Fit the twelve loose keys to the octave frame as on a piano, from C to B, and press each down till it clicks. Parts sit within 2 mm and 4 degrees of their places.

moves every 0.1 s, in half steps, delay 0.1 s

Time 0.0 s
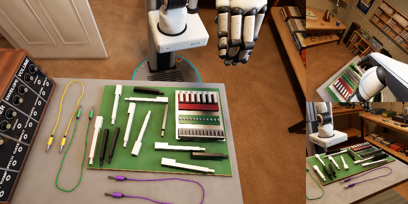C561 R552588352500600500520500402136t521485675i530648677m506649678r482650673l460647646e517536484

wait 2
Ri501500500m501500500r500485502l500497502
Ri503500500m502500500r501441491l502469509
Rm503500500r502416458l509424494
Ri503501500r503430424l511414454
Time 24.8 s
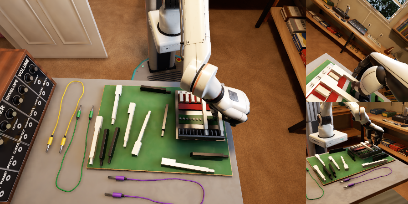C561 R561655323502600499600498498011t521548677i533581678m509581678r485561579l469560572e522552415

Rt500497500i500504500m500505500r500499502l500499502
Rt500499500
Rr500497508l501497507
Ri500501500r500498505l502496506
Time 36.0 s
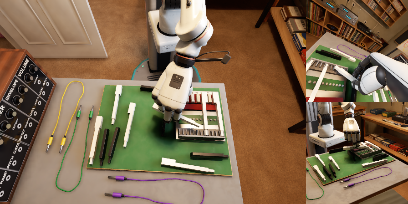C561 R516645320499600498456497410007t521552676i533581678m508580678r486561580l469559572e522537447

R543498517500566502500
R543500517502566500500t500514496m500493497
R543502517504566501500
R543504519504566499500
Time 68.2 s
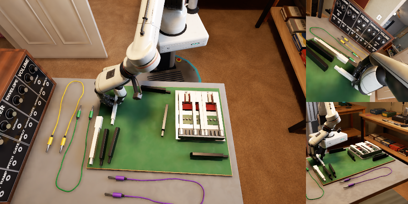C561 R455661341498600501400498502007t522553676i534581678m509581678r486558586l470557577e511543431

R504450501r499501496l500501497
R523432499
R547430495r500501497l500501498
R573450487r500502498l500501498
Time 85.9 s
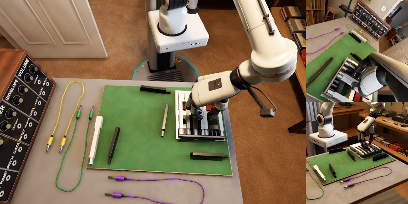C561 R543648320513599500401513508015t521548676i533583677m509585677r486558593l470556582e537552418

R491522504m500501501
R493520504i501507503m500503502l501499501
R497518503i502510503
Ri502512504m500506503
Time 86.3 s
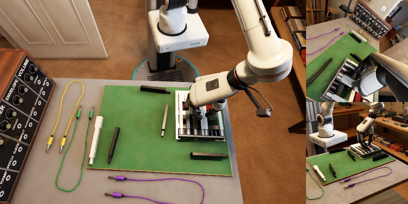C561 R542649320513599499401513508010t521548677i532577676m509581676r486557594l470556584e536552418

Ri503513504
R497514503t500499500i503516504m500509503
R493498502i503518505m500509504
R479480501i503519505m500510504
R444478495502500500500i503515504m501507503
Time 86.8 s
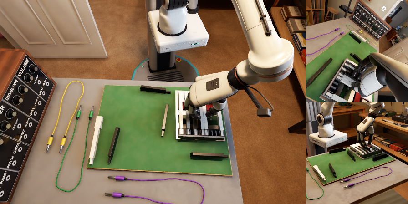C561 R541648320513599500401513508021t521547677i534590679m509589679r486557594l470555584e536552418

R413484487501498502500i499496499m500499499
R397494483501498504500i498491498m500496498
R393498484499498506500i498491497m500495498
R397498485499498506500i499495499
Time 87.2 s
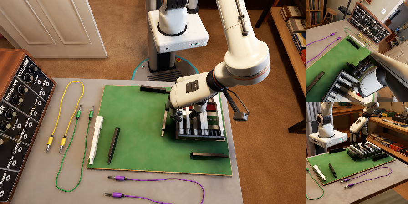C561 R523646317511599501401511508021t521547677i534590679m509589679r486557594l470555584e531551418

R397498485499498506500
R399498484499498506500i500499500
R397498483499498506500
R397498483500498508500
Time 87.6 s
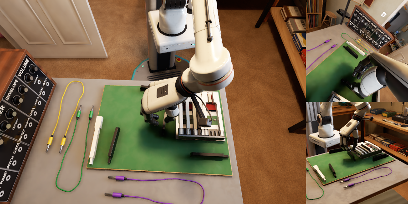C561 R500646313509600501401509506019t521547677i533586678m509587678r486557594l470555584e524552416

R397498485500498508500
R398498486499498506500
R398498486499498506500
R399498484498498508500
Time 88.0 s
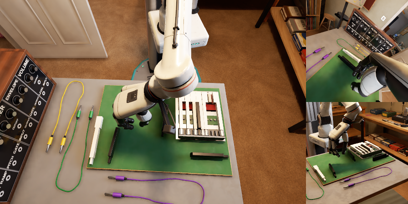C561 R478646309505600502400505504019t521547677i533586678m509587678r486557594l470555584e517554413

R399498484498498508500
R397498483499498506500
R397500483499498506500
R403512485498498508500
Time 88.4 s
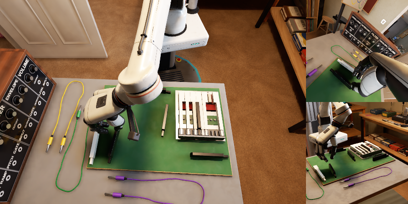C561 R455646305502600502400502502019t521547677i533586678m509587678r486557594l470555584e509559409

R413526487
R443534490497498505500
R472532495
R496518499
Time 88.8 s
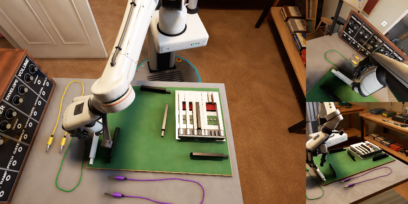C561 R439652303499600502400499501019t521547677i533586678m509587678r486557594l470555584e502565404

hold
hold
hold
R502512500
